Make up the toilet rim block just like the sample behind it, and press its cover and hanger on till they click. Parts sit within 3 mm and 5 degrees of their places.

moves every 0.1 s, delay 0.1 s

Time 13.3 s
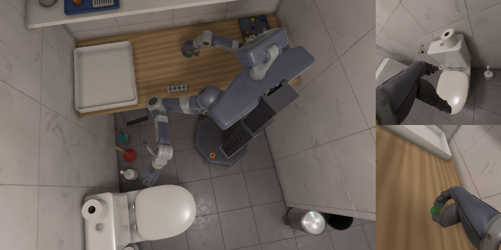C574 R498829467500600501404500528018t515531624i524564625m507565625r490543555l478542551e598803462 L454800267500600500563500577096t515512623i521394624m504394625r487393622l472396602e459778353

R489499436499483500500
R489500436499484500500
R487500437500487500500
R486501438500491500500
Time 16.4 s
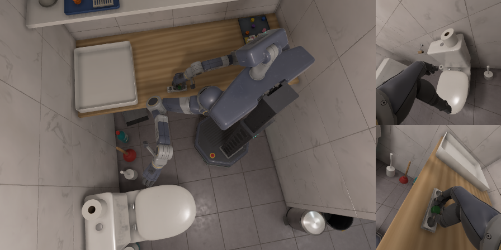C574 R486841415500600500400500496019t516530624i524564625m507564625r490543555l478542551e581805451 L454800267500600500563500577096t515512623i521394624m504394625r487393622l472396602e459778353

R501497500t501499500i500502500m500501500
R502495500t500498500i500503500m500503500
R502490500t500498500i500503500m500503500
R503485502
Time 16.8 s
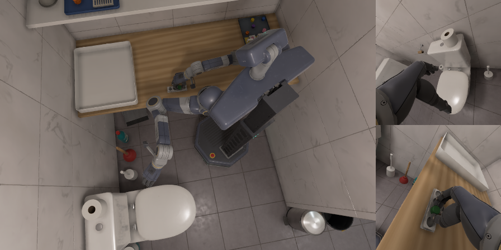C574 R486840415500600500400500496024t517528625i524567626m507566625r490543555l478542551e581805451 L454800267500600500563500577096t515512623i521394624m504394625r487393622l472396602e459778353

R510479512t499498500r500499502l500499501
R518476525501502500500r500498506l501498505
R528484540500507500500r500498504l500499504e527503512
R535494549500512500500i499500500r500497504l500500504e538509508
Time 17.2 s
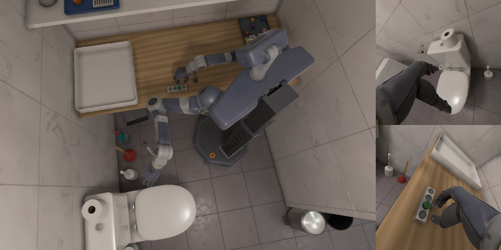C574 R491831423500600501400500499027t516526625i524568626m507568626r490542559l478540554e583804454 L454800267500600500563500577096t515512623i521394624m504394625r487393622l472396602e459778353

R537498553500517500500t499500500r500498504l500499504e540512501
R536500553500522499500l501499504e536512495
R535500554500524499500e532511492
R535500554501525500500r500500502e528510491
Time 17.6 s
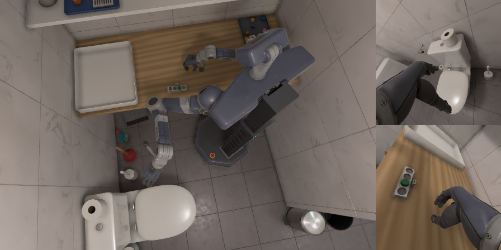C574 R506830446500600500404500526027t515526625i523568626m507568626r490539564l478539558e600809455 L454800267500600500563500577096t515512623i521394624m504394625r487393622l472396602e459778353

R536500554501525500500l500500501e525508491
R537500554500525499500r500501501
R537500554500525499500r500501501
R538500552500526500500
